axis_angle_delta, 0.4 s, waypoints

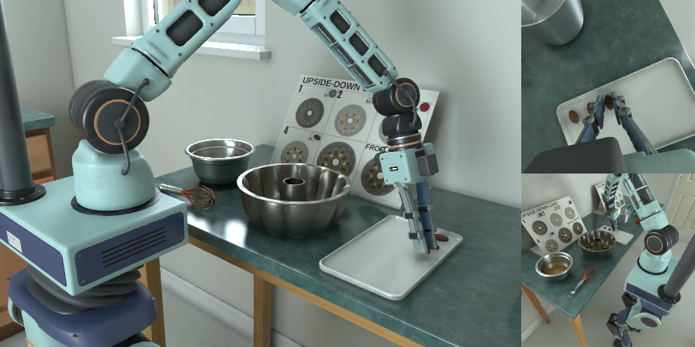R 448 -385 38, -6 -34 -94, -99 15 0, 18. Base. Camera -386 -697 473, 71 62 -34, 66 -75 0

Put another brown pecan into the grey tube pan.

position: -0.5 2.2 8.7; rotation: -0.03 -0.05 -1.00 2.0; gripper: 1.6
base: 0.0 0.0 0.0
